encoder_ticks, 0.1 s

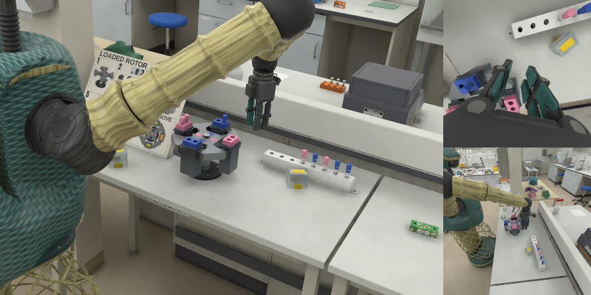R joints 135 33 35 105 124 60 63, 729 -216 183, -1 0 -100, -33 -95 0, 30. Torso joints 592. Base. Camera -518 -1110 881, 68 56 -46, 66 -74 7
3590,2428,2442,3247,3460,2734,2765,30,592,0,0,2048

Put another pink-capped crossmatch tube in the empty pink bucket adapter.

3563,2436,2421,3193,3458,2728,2777,30,592,0,0,2048
